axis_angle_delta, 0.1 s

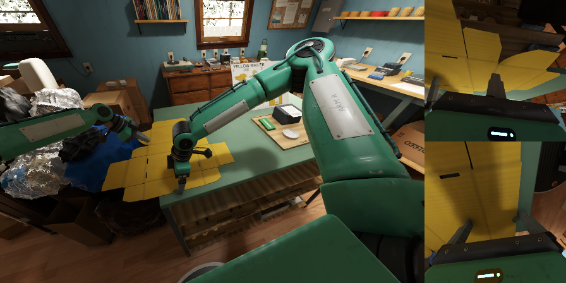R 479 -13 16, 2 25 -97, -100 3 -1, 110. L 725 88 45, 7 -58 -81, 99 -2 10, 0. Base. Head -20 41. Camera 133 -29 488, 71 -26 -66, -34 -94 0

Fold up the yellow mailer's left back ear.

right position: -0.1 0.2 -0.9; rotation: 0.17 0.98 0.11 2.3; gripper: 11.0
left position: -1.0 5.6 -0.7; rotation: -0.72 0.58 -0.39 5.2
head: 0.1 0.0
